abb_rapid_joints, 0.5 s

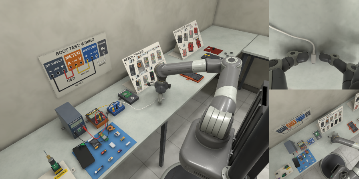R joints 94 79 83 116 119 -96 -55, 458 -316 827, 3 -12 -99, 27 -95 12, 24, tips 0 -25 158, 30 122 159, 0 22 160, -30 122 159. Torso joints 718. Base. Camera 84 592 1721, 43 -64 -63, -85 -52 -6
MoveAbsJ [93.9,79.4,83.2,115.8,118.8,-96.0,-55.1], vmax, fine, tool0;
g_MoveTo 23.7;
Set_thumb [0.0,-25.1,157.6];
Set_index [30.3,121.8,159.5];
Set_middle [0.0,21.9,160.3];
Set_ring [-30.3,122.3,158.9];
Set_torso [718.3];
Set_base [0.0,0.0,0.0];

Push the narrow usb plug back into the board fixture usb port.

MoveAbsJ [93.9,78.8,83.6,114.5,119.8,-96.1,-56.4], vmax, fine, tool0;
g_MoveTo 21.6;
Set_thumb [0.0,-23.6,158.1];
Set_index [30.3,124.7,157.0];
Set_middle [0.0,21.9,160.5];
Set_ring [-30.3,124.1,157.1];
Set_base [0.2,0.0,0.0];
